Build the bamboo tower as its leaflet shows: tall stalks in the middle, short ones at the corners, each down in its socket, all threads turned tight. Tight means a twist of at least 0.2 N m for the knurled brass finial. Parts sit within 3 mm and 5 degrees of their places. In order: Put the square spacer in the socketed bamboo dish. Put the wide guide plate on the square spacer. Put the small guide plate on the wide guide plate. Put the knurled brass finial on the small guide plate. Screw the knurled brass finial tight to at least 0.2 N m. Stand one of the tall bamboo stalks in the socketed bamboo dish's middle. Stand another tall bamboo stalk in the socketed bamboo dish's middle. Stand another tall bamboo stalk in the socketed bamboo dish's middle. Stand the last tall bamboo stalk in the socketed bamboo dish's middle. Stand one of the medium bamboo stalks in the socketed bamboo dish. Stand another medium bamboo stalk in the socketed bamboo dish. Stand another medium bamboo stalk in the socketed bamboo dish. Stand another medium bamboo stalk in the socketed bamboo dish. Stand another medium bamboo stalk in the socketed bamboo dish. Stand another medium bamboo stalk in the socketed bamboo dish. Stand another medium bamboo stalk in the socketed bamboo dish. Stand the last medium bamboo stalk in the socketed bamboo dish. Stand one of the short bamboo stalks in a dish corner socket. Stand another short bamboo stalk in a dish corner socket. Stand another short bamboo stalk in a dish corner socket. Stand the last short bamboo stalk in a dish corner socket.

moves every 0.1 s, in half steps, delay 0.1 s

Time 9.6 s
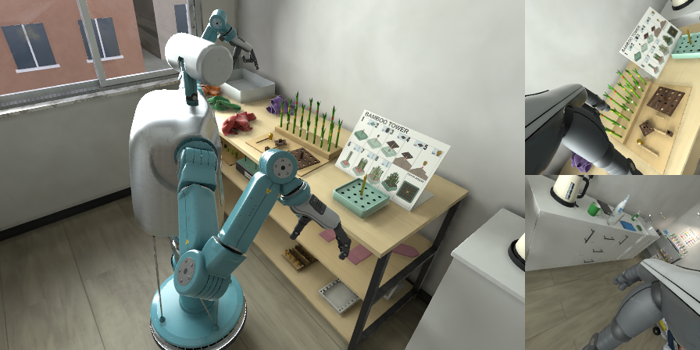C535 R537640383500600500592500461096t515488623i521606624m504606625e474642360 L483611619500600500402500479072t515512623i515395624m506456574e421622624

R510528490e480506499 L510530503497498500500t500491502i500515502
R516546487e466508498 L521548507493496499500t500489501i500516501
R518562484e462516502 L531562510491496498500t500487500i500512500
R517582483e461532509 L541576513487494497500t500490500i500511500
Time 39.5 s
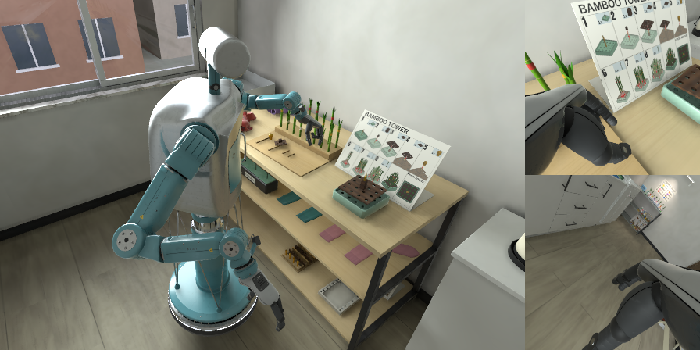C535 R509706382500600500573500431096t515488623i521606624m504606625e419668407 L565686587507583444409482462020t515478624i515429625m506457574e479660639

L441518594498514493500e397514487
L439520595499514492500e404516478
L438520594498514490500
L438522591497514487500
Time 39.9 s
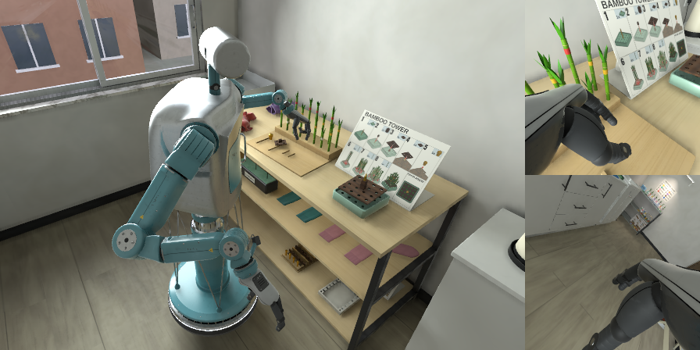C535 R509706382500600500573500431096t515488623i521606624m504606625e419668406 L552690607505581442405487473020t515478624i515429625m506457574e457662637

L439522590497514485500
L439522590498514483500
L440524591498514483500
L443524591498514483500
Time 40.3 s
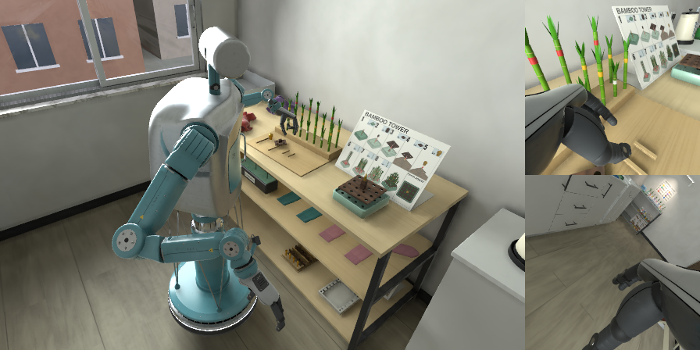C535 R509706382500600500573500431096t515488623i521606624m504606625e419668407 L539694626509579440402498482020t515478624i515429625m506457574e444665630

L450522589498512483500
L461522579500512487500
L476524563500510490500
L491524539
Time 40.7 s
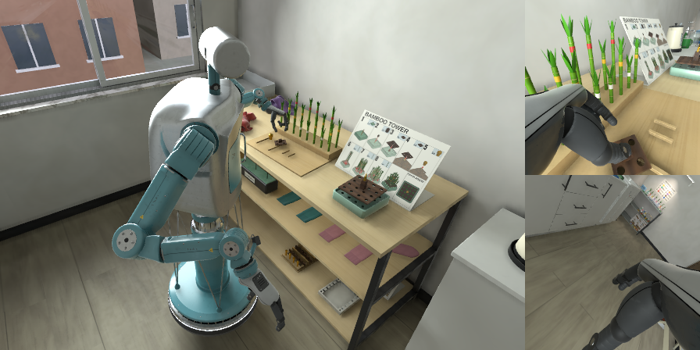C535 R509706382500600500573500431096t515488623i521606624m504606625e419668406 L529699643513577438401509491020t515478624i515429625m506457574e443667628

L500522510501502498500
L502516494502502501500
L502508491
hold
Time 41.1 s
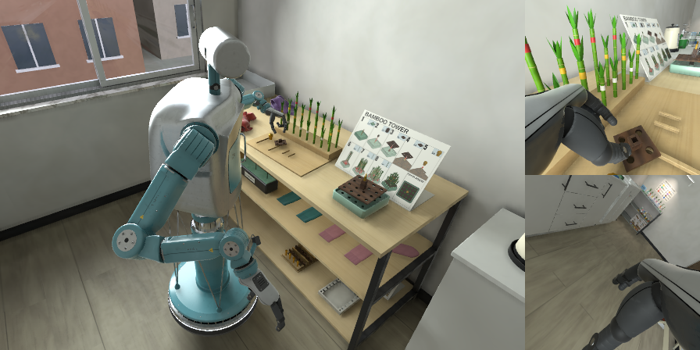C535 R509706382500600500573500431096t515488623i521606624m504606625e419668406 L529703646513577437401510493020t515478624i515429625m506457574e446668629

L500502500
hold
hold
L502512488
L504524480
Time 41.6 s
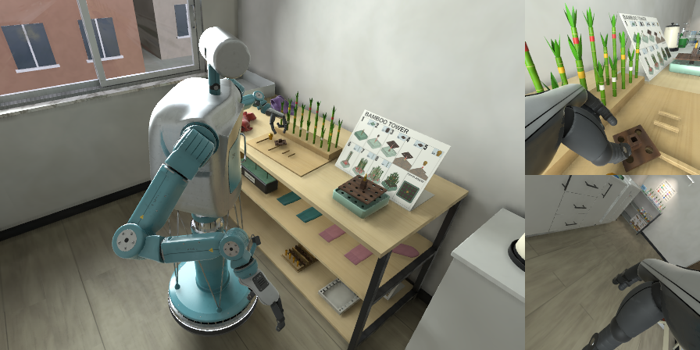C535 R509706382500600500573500431096t515488623i521606624m504606625e419668406 L529703645512577438401510493020t515478624i515429625m506457574e446668629

L505530473
L505530473
L504526477
L503518484
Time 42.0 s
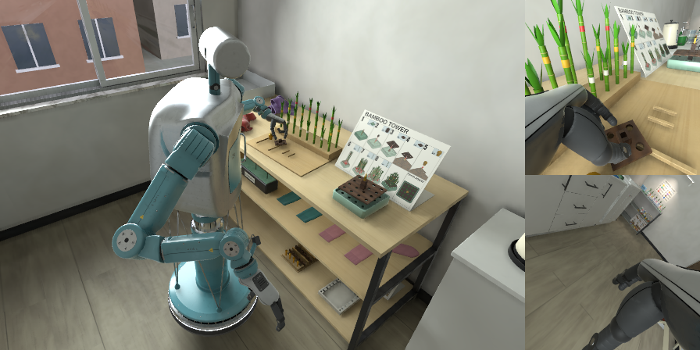C535 R509706382499600500573500431096t515488623i521606624m504606625e419668406 L530709640512577438401510493020t515478624i515429625m506457574e445671626

L502510491
hold
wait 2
Lt500495500i500505500
hold
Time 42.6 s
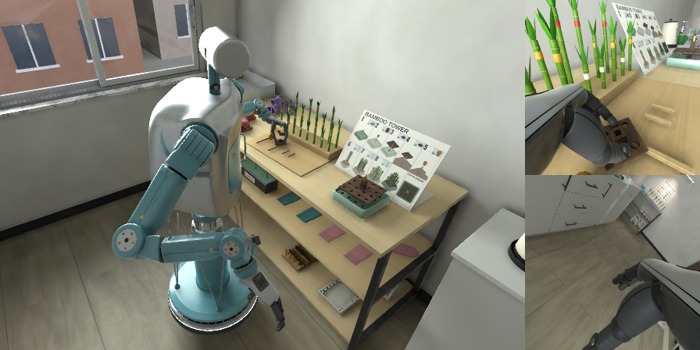C535 R509706382500600500573500431096t515488623i521606624m504606625e419668406 L530711638512577438401510493020t515478624i515429625m506457574e445672624

Lt500495500i500505500
Lt500496500i500506500
Lt500496500i500505500
Lt499496500i500506500
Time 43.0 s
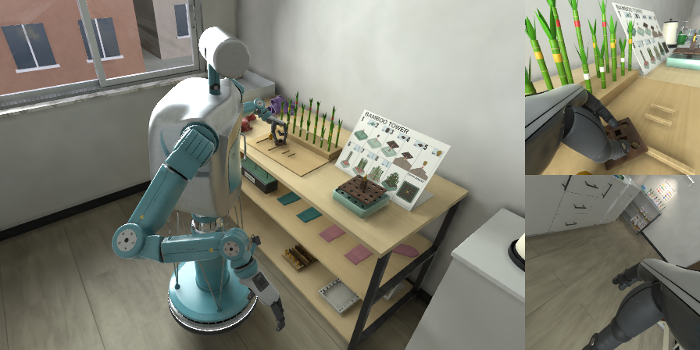C535 R509706382500600500573500431096t515488623i521606624m504606625e419668406 L530711638512577438401510493012t516472624i515434626m506457574e445672624

Lt499496500i500506500
Lt499500500i500504500
Lt500495498i501506498m500500499
L498500499t501489497i502510496m500500497
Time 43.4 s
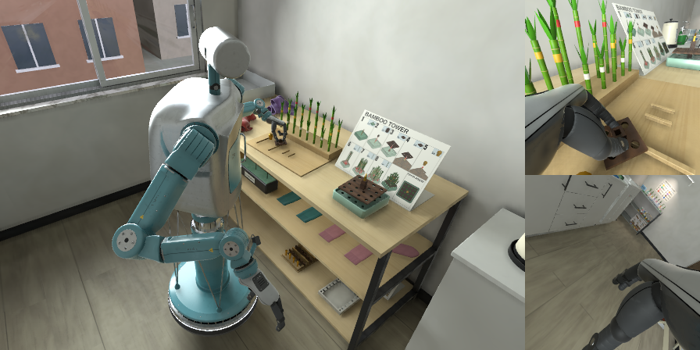C535 R509706382500600500573500431096t515488623i521606624m504606625e419668406 L530711638512577438401510493007t515470625i515439626m506457574e445672624

Lt501484495i502514495
Lt501489497i501509497m500500497
L500492500t501494498i501505498m500500497
L500480500m500500497
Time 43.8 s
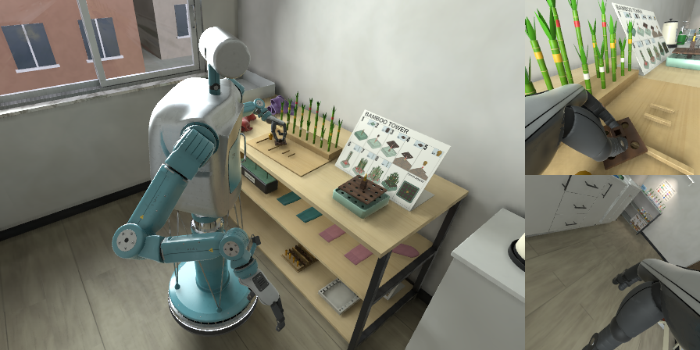C535 R509706382500600500573500431096t515488623i521606624m504606625e419668406 L530711638512577438401510493006t515469624i516440625m506456572e445672624

L503462497m500500497
L506444492500498500500m500500497
L518438476500496500500
L536444450502492501500t501493499m500500497
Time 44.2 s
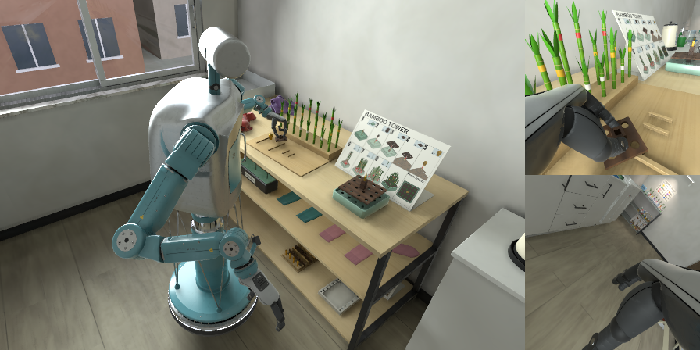C535 R509706382500600500573500431096t515488623i521606624m504606625e419668406 L531704637513577438401510492007t516469624i516440625m507456568e443670625

L551454428502488501500t501492498i501508498m500500497
L560464418502486501500t501490498i501509498
L565472416502486501500t501489497i501511497m500499498
L566478414502486501500t501487497i502512496
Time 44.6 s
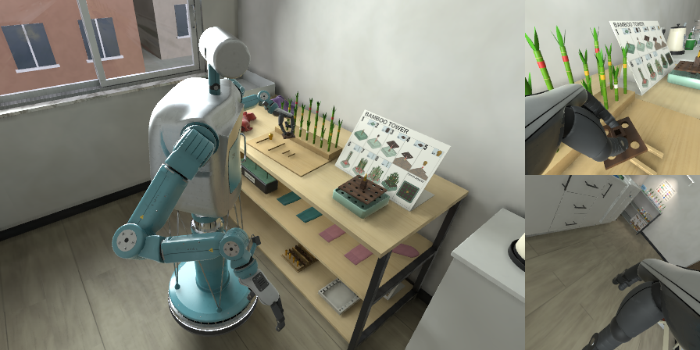C535 R509706382499600500573500431096t515488623i521606624m504606625e419668406 L541694624516579440402509485006t516469624i516440625m507456564e443670626

L567480413502486501500t501486496i502514495m500499499
L566480411500486503500
L566480411502484504500
L566480411503484503500
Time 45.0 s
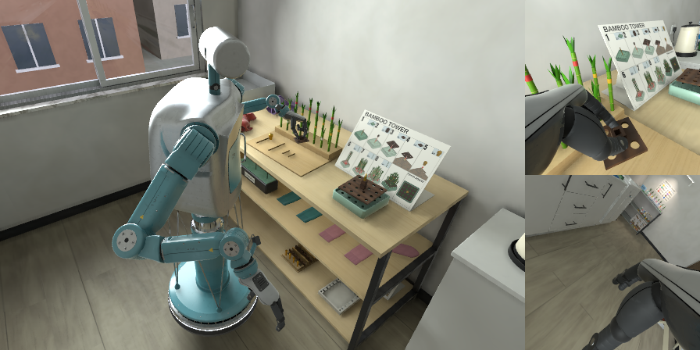C535 R509706382499600500573500431096t515488623i521606624m504606625e419668406 L555689606520580443403507475006t516469624i516440625m507455563e451671628

L564480413502484501500
L564478413500484503500
L563476412502484504500
L561474410503484503500
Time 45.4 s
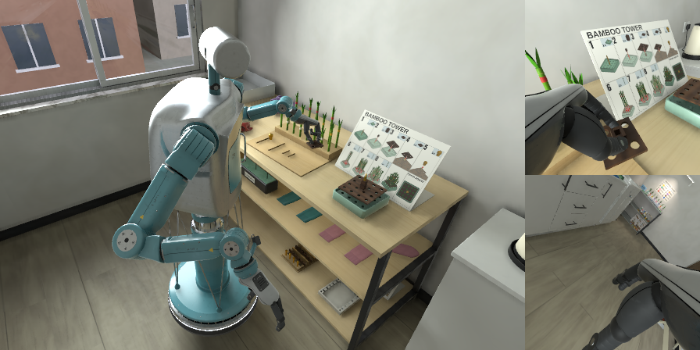C535 R509706382499600499573500431096t515488623i521606624m504606625e419668406 L569685587525581447407505465006t516469624i516440625m507455563e470675628

L557472409502484501500
L554472407500484503500
L554472407500484503500
L555472405502484504500
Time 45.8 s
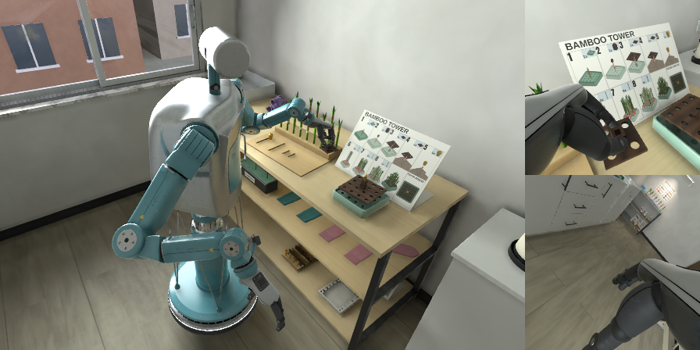C535 R509706382499600499573500431096t515488623i521606624m504606625e419668406 L582680568529582451411504454006t516469624i516440625m507455563e495680616

L555470405502486504500
L555470405502486501500
L554470407502486501500
L552472406500486503500
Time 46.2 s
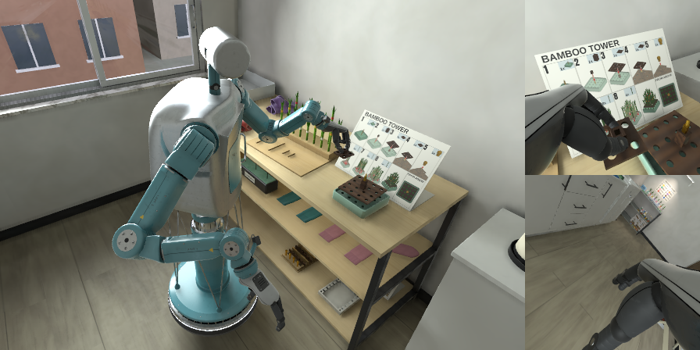C535 R509706382499600499573500431096t515488623i521606624m504606625e419668406 L594674549532584456417502444006t516469624i516440625m507455563e515679596

L552476406500486503500e560460409
L551484410500488503500e557446431
L544502425500490503500e547446459
L533524447500490500500e526466472
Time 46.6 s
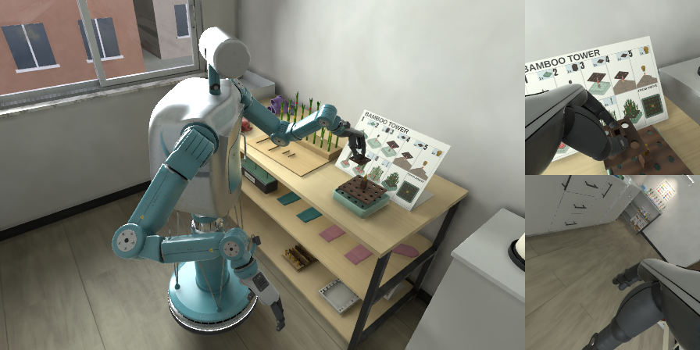C535 R509706381499600500573500431096t515488623i521606624m504606625e419668406 L606669529534585459423500436006t516469624i516440625m507455563e529670577

L518534468500494500500
L507534488
L501526498t501489496i502511496
Lt501493498i501507498m500500499
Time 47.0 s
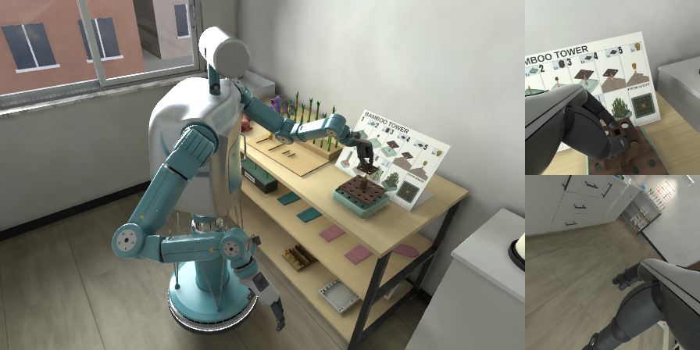C535 R509706382499600500573500431096t515488623i521606624m504606625e419668406 L610674521535585462426500432006t516469624i516440625m507455563e532666572

Lt501494498i501505498m500501500
Lm500500501
hold
L500502500500502500500t501494499m500500501
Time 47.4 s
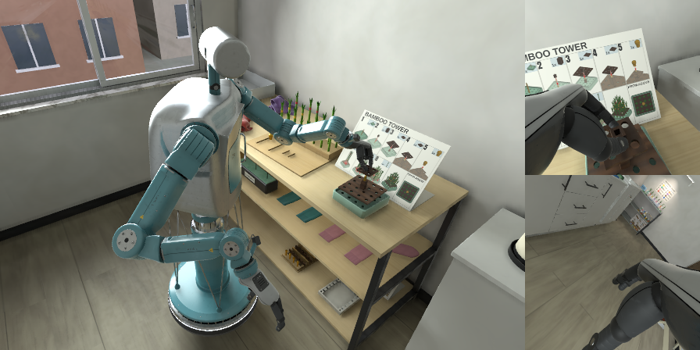C535 R509706382500600500573500431096t515488623i521606624m504606625e419668406 L611676521535585461426500433007t516469624i516439625m507455563e532667573

L500508500500508500500
L499512502500510500500
L499512502
L500510500
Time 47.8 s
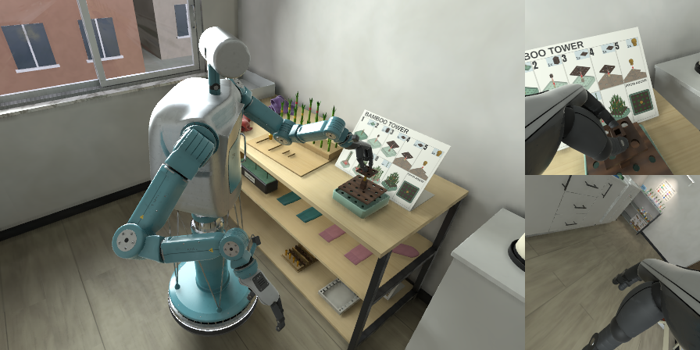C535 R509706382500600500573500431096t515488623i521606624m504606625e419668406 L610677521533585460423500436007t516469624i516439625m507455564e531668574

L500510500
L500512500
L500512500
L500512500
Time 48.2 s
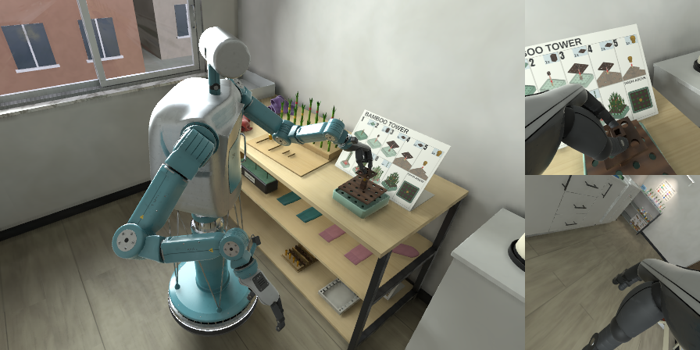C535 R509706382500600500573500431096t515488623i521606624m504606625e419668406 L610680521533585460423500436007t516469624i516439625m507455564e530669575

L500512500
L500512500
L500512500
L500512500
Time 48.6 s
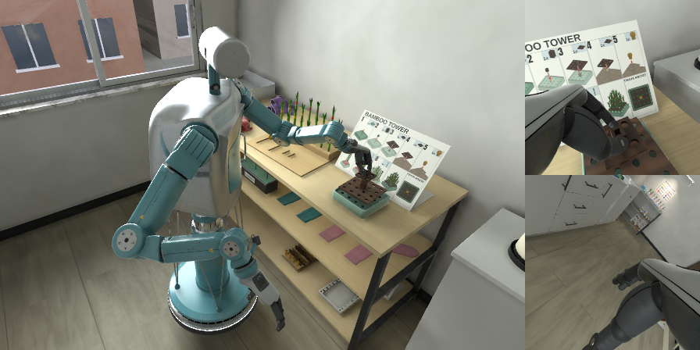C535 R509706382500600500573500431096t515488623i521606624m504606625e419668406 L610682521533585460423500436007t516469624i516439625m507455564e529670575

L500512500
L500512500
L500512500
L500512500
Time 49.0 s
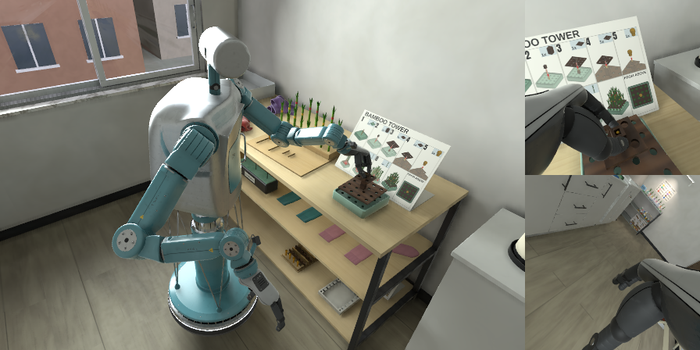C535 R509706382500600500573500431096t515488623i521606624m504606625e419668406 L610685521533585460423500436007t516469624i516439625m507455564e528671575

L500512500
L500512500
hold
L500502500
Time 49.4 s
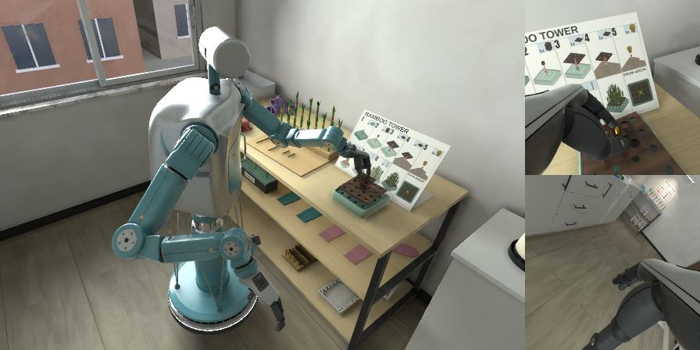C535 R509706382500600500573500431096t515488623i521606624m504606625e419668406 L610687521533585460423500436007t516469624i516439625m507455564e528672575

hold
hold
L500500500499502502500
L500500500499506502500
hold
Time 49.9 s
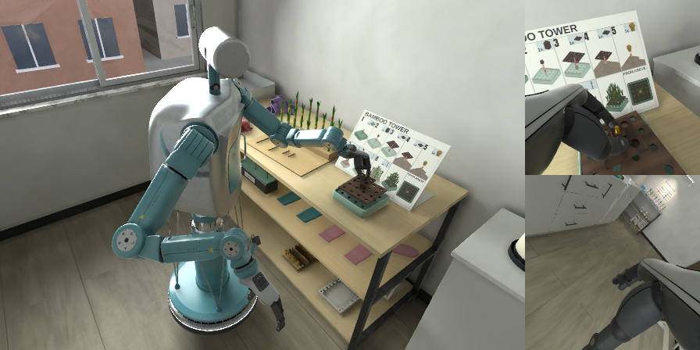C535 R509706382500600500573500431096t515488623i521606624m504606625e419668406 L610688521532585459422499437007t516469624i516439625m507455564e528672575

hold
L500500500t500496499i501505499
Lt500499500i500502500
Lt500501500i500499500
Lt500501500i500499500
Lt500502500i500498500
Lt500503500i500497500
Lt500506500i500494500m500500502
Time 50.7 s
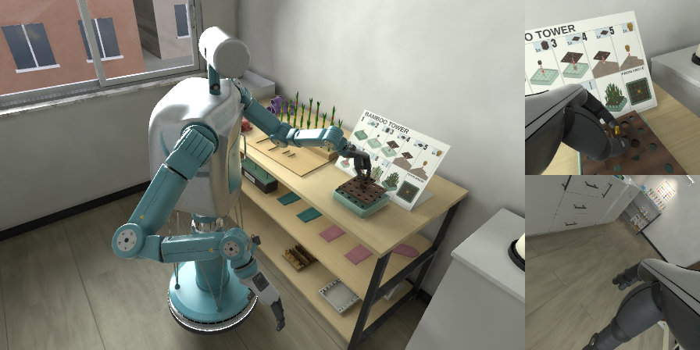C535 R509706382500600500573500431096t515488623i521606624m504606625e419668406 L610688521532585458421499438009t516471624i516437625m507455564e528672576

Lt500507500i500493500m500502504
Lt499505500i499494500m500502505
Lm500501507
Lm499499506
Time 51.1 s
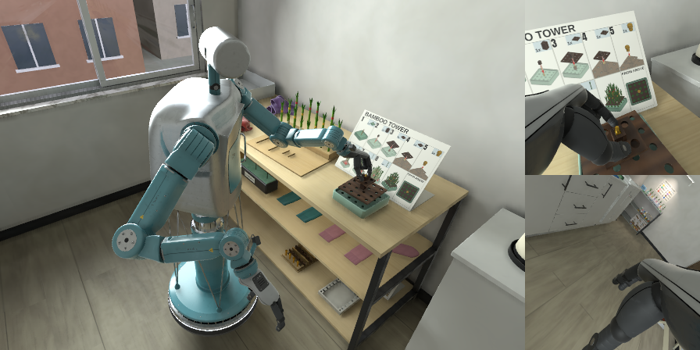C535 R509706382500600500573500431096t515488623i521606624m504606625e419668406 L610688521532585458421499438018t516477624i516431625m507457568e528672576

Li500498500
L500498500
L496488507m500500501
L491474514
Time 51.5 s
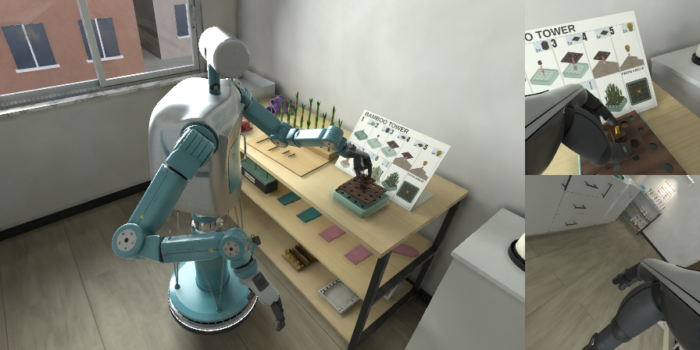C535 R509706382500600500573500431096t515488623i521606624m504606625e419668406 L610687521532585458421499438021t515478624i515428625m506456573e528672576

L484458523i500501500e506492524
L478448533
L465450554503500503500
L456460575506500505500
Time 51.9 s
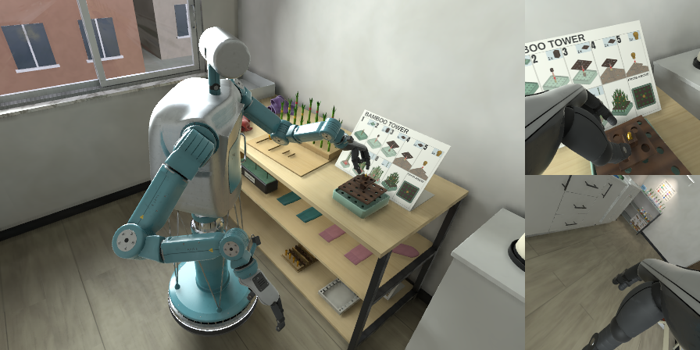C535 R509706382500600500573500431096t515488623i521606624m504606625e419668406 L607679526532585458421499438021t515478624i515428625m506457574e528671580

L452476590508500506500
L449490596508500506500
L447498599509498508500e466502581
L448504600509498508500e462498583
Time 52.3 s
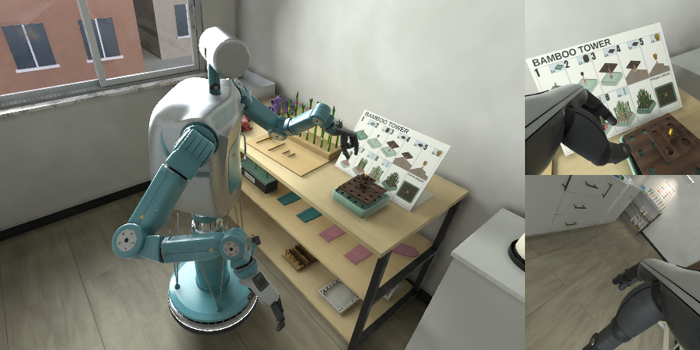C535 R509706382500600500573500431096t515488623i521606624m504606625e419668406 L597673544529588462421500438020t515478624i515428625m506457574e524672594

L450508599511498509500e456496581
L450512599511500509500e451494579
L450514599511500509500e444490581
L450518599511498509500
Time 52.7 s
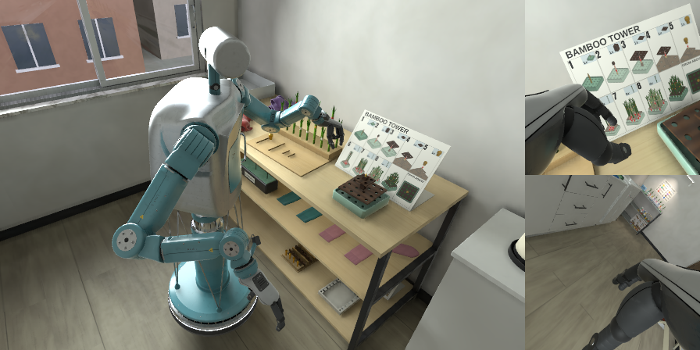C535 R509706382500600500573500431096t515488623i521606624m504606625e419668407 L585675565525592469422500437020t515478624i515428625m506457574e515671611

L451520597511498509500
L451524597511498509500
L452528595511498509500
L451530594511498509500
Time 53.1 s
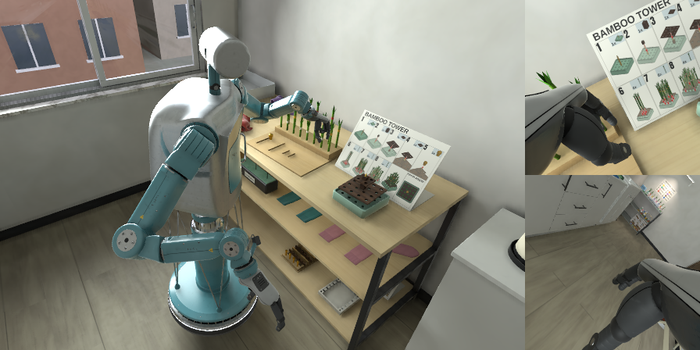C535 R509706382500600500573500431096t515488623i521606624m504606625e419668406 L574679586520595476423500436020t515478624i515428625m506457574e499668627

L449530593509498508500
L449530593509500508500
L446532590509500508500
L443534588509498508500
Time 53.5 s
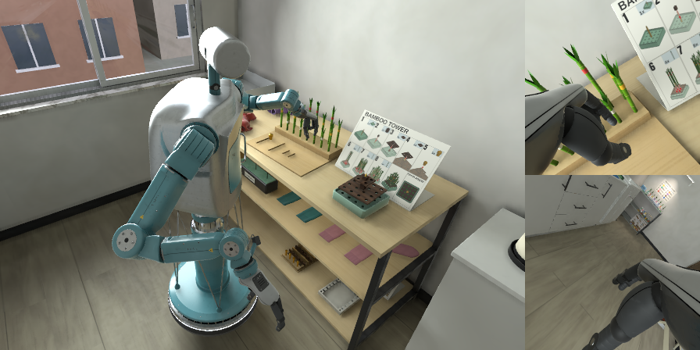C535 R509706382500600500573500431096t515488623i521606624m504606625e419668406 L563686606514597483423500436020t515478624i515428625m506457574e479661638

L436532587509496508500
L431528586509498508500
L431520586509498508500
L431514586509498508500
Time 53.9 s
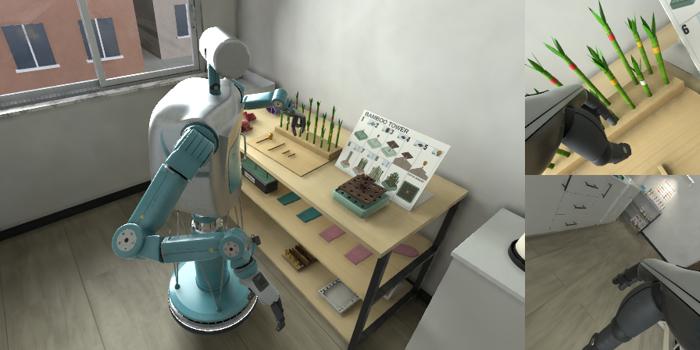C535 R509706382500600500573500431096t515488623i521606624m504606625e419668406 L550692624509599488424500435020t515478624i515428625m506457574e458662637

L430508585509498508500
L425504581509498508500
L421500570509498508500
L420500556508498506500e429484470
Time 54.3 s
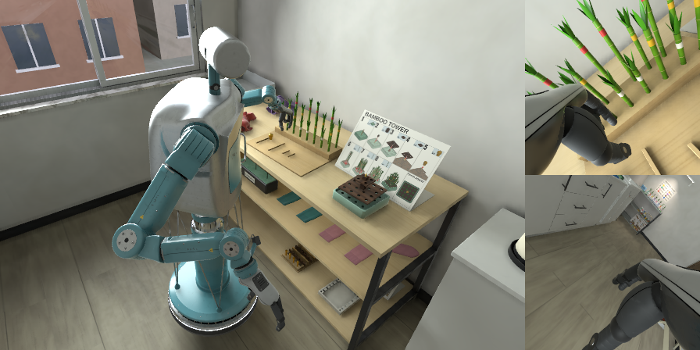C535 R509706382500600500573500431096t515488623i521606624m504606625e419668406 L534694642504600495424500435020t515478624i515428625m506457574e442662632

L428510537506500505500e436486468
L443522518505500504500e449492468
L468528504
L490528500502500501500
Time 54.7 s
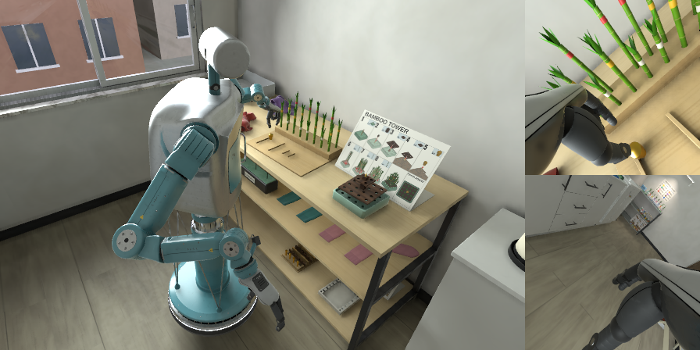C535 R508706382500600500573500431096t515488623i521606624m504606625e419668406 L519696651501600499425500434020t515478624i515428625m506457574e428659625

L500518500
hold
hold
hold
L500516500t500503500i500497500
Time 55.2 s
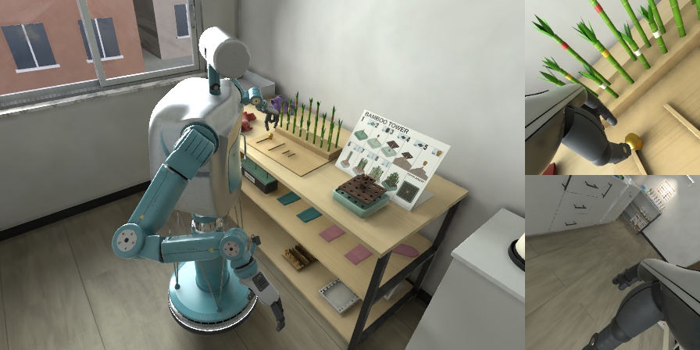C535 R509706382500600500573500431096t515488623i521606624m504606625e419668406 L517700651500600500425500434020t515478624i515428625m506457574e427660623

L500532500
L500542500
L501542498
L501534498
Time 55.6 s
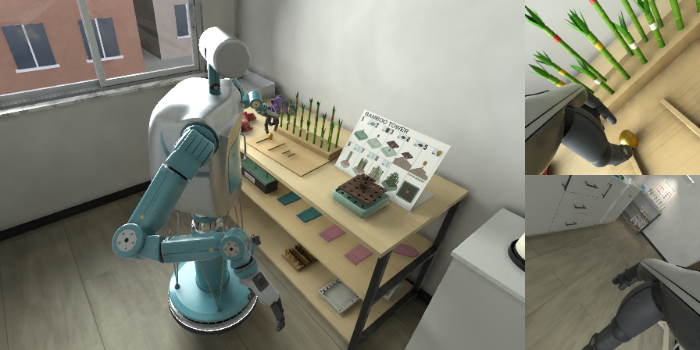C535 R509706382500600500573500431096t515488623i521606624m504606625e419668406 L517705651500600500425500434024t515480624i515426625m506457574e427662621

L500524500
L499514502
hold
hold
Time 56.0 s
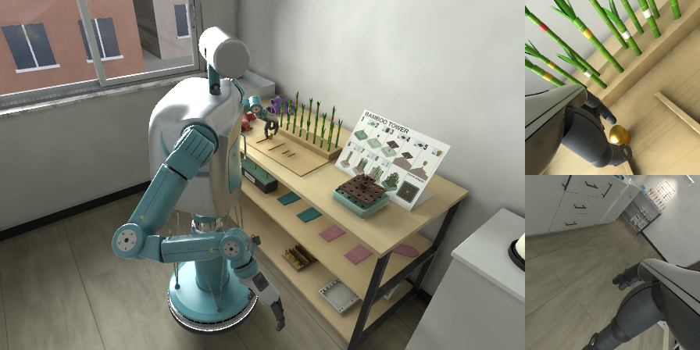C535 R509706382500600500573500431096t515488623i521606624m504606625e419668406 L518711651500600500425500434025t515481624i515425625m506457574e427664620

hold
Lt500494500i500505500
hold
Lt500494500i500505500
Lt500495500i500505500
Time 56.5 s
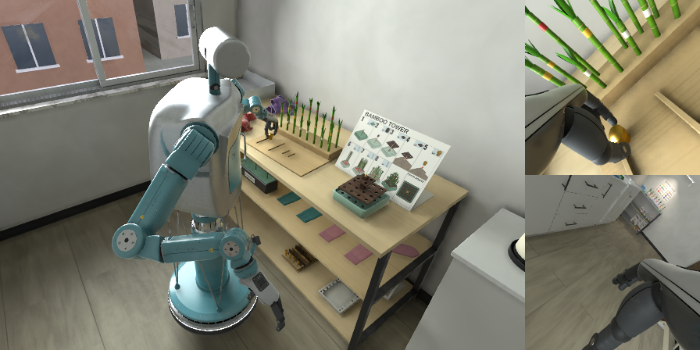C535 R509706382500600500573500431096t515488623i521606624m504606625e419668406 L518711651500600500425500434018t515476625i516429625m506457574e427664620

Lt500496500i500505500
Lt500496500i500505500
Lt500501500i500505500
Lt500499500i500501500
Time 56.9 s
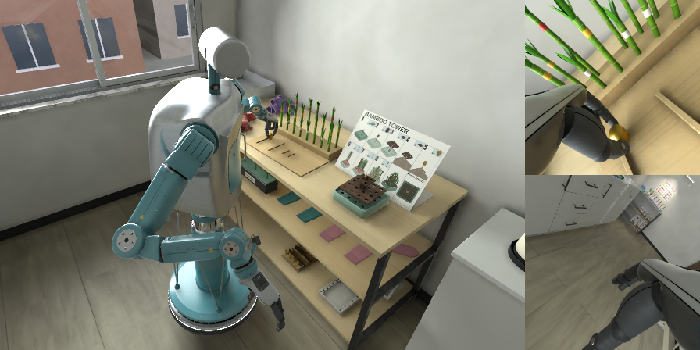C535 R509706382500600500573500431096t515488623i521606624m504606625e419668406 L517711651500600500425500434012t515473625i516434626m506457574e427664620

Lt500494498i500505498
Lt501488497i501509497m500500497
Lt501485496i501512496
Lm500500497
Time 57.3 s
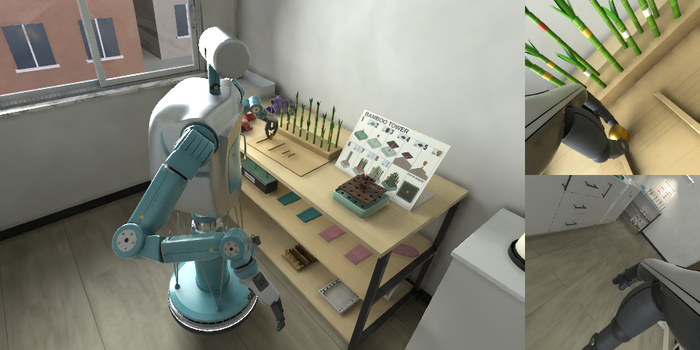C535 R509706382500600500573500431096t515488623i521606624m504606625e419668406 L517711651500600500425500434011t515472624i515435625m506456572e427664620

L500492500i502512497m500500497
L500478500m500500497
L504462498m500500497
L514450496
